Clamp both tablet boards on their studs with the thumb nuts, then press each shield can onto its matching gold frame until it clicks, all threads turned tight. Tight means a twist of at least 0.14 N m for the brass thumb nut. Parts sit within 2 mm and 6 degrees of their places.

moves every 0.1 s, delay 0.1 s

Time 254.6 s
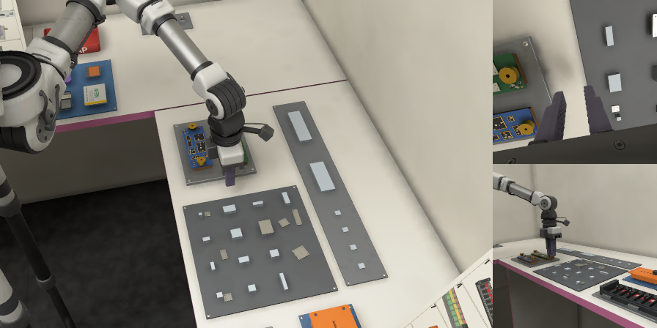C547 R484744462500600500524500403024e424650519

R502500445
R502500445
R501500445
R502500445500501500500
R502500445
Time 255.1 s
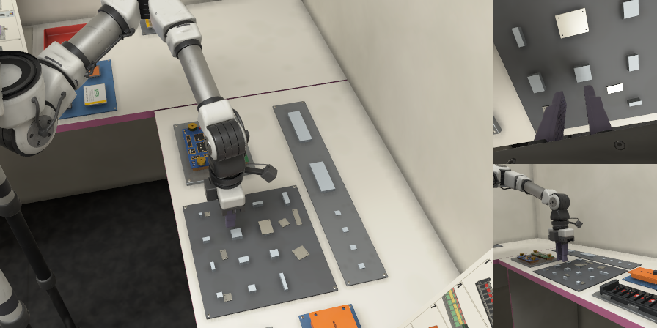C547 R485744433500600500524500403024e446651507

R502500445
R501501446
R502503447
R502507451
R501514466
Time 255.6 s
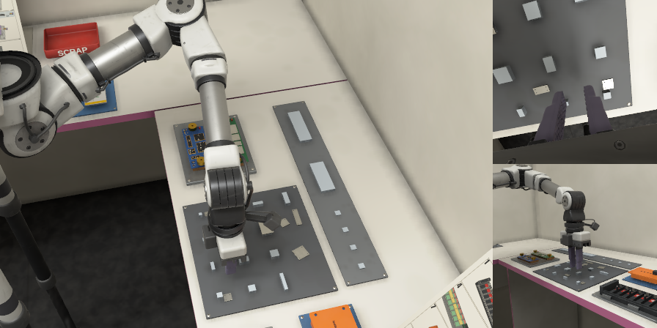C547 R486745404500600501523501403024e466655487

R500519483
R500514495
hold
hold
hold
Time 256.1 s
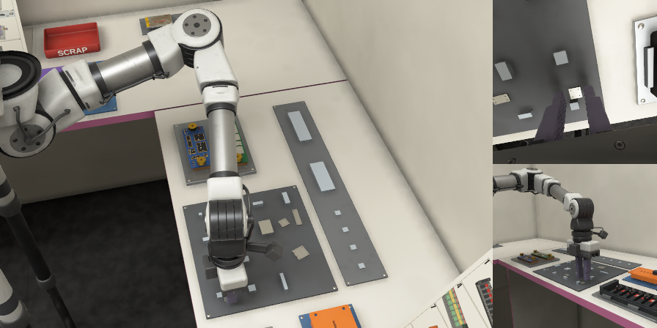C547 R486751395500600500523500403024e472659478

R500504500
R500509500
R500510500
R500507501
R500504501
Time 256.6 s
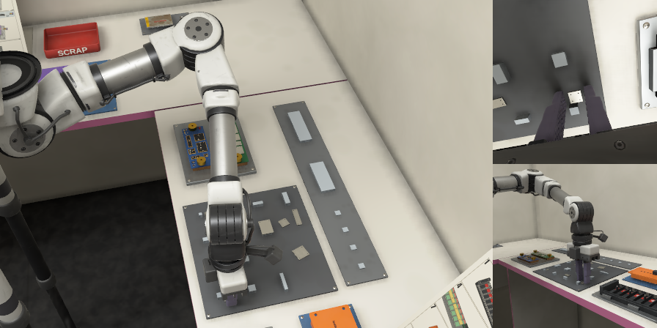C547 R486754395500600500523500403024e472661478

R500502500
hold
hold
hold
R500500500500500500476
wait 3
